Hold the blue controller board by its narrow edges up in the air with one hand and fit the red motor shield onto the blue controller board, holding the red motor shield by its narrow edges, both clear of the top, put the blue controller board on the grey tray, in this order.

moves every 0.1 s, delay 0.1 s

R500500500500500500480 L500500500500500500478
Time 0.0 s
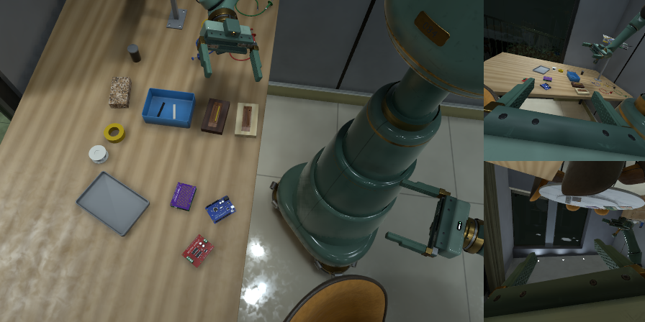C565 R499667377518507402591537519110e519598440 L582684309408507539539496592110e646616318

R499498496501501501500 L498497498499500500500
R497496489502502502500 L493491495498501499500
R494494478505503505500 L487483490495503497500
R491491467507505508500 L480473484493504496500
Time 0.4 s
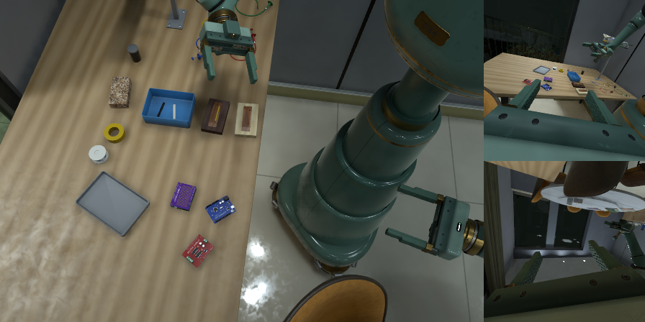C565 R498665372515511402590539518090e515594443 L579680307409511541541499591088e650615320

R488489460510507509500 L475467481492505496500
R487489457512508509500 L473465479491505496500
R486491457513509508500 L472464478491505496500
R486494459515510507500 L472464479491505497500
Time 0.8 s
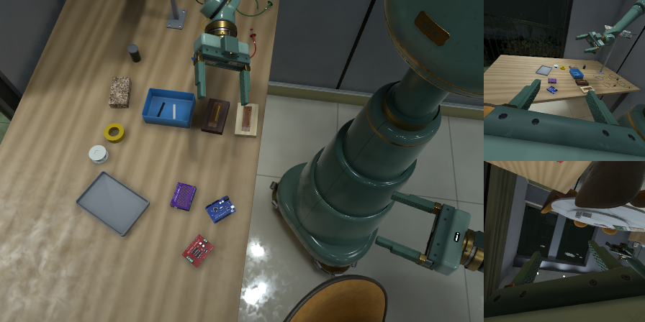C565 R493661354501528404586548515090e509586444 L567665298414523546549508587088e655613318

R489498466517509504500 L472464479491506497500e496500479
R492501473519508500500 L472464479491506496500e492500474
R496504478521505497500 L472464478491507496500e490498468
R501505482522501494500 L473464478491507497500e486497464
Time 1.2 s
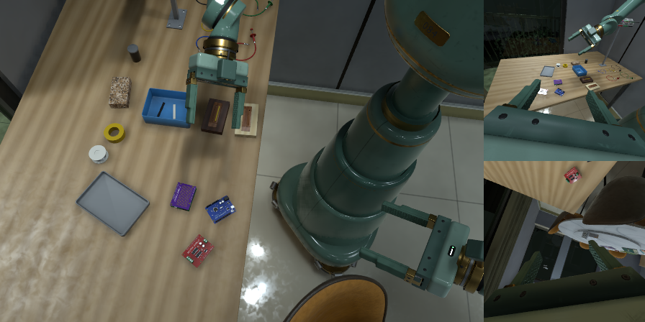C565 R490662341491553416587545519090e507585441 L555650289421534550557516580088e652613307

R503502482522499492500 L472464478491507497500e483495462
R505500479523496491500 L472464478491507496500e479492459
R504498478524494492500e473464444 L473465479492507496500e476489460
R502494477525493493500e483468441 L474466479493507497500e473487461
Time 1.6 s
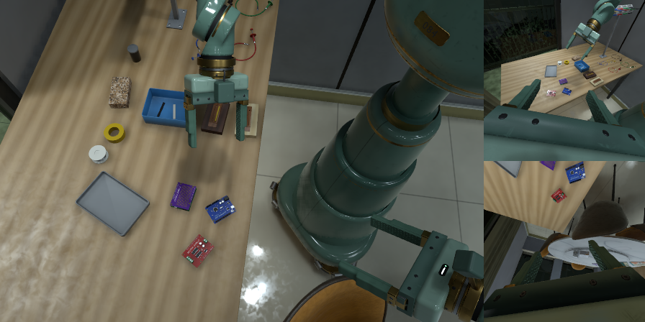C565 R491662332503578438590526536090e497574423 L543634279429546553567522571088e643610289

R505492476523492493500 L480473484494506497500e476488470
R505489474522492494500 L486480489495504498500
R505490478518493496500 L493488494
R504492485513495497500 L498495498499501500500
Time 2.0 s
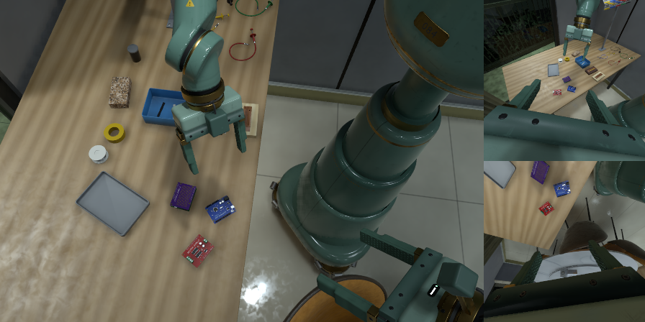C565 R493658322516593466586504551090e497566399 L536626274434552554572524565088e636605279

R502495492507497498500
hold
hold
hold
